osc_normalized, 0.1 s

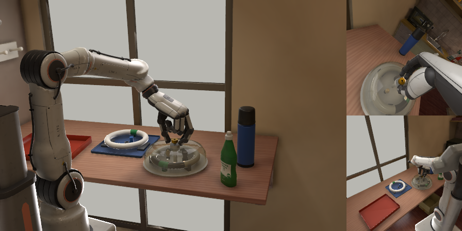R 513 -168 872, 0 0 -100, 21 -98 0, 32, tips 21 40 177, 34 93 179, 8 93 178, -14 57 93, -30 55 85. Base. Camera -749 -806 1433, 85 43 -31, 44 -90 -3

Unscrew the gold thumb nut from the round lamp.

[-0.004, 0.002, 0.004, 0.000, 0.009, -0.302, 0.53, 0.000, 0.000, 0.000, 0.000, 0.000, 0.000, 0.000, 0.000, 0.000, 0.000, 0.000, 0.000, 0.000, 0.000, 0.000, 0.000, 0.000, 0.000]
